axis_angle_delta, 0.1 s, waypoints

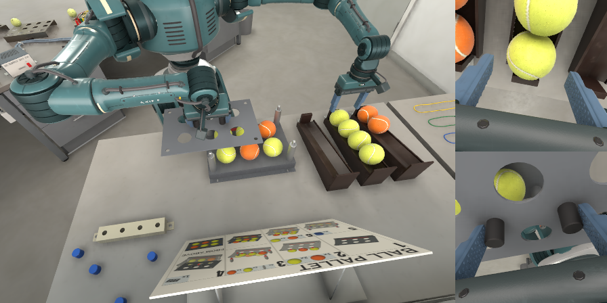R 352 -103 174, -39 19 -90, -45 -89 1, 99. L 521 349 103, 0 0 -100, -45 -89 0, 79. Base. Camera 791 -307 626, -53 31 -79, 57 82 -6

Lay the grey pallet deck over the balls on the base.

right position: 3.7 6.5 -0.1; rotation: 0.53 -0.80 -0.27 0.4; gripper: 8.9
left position: -0.1 0.0 -0.1; rotation: 0.42 -0.24 -0.87 0.3
base: 0.0 0.0 0.0
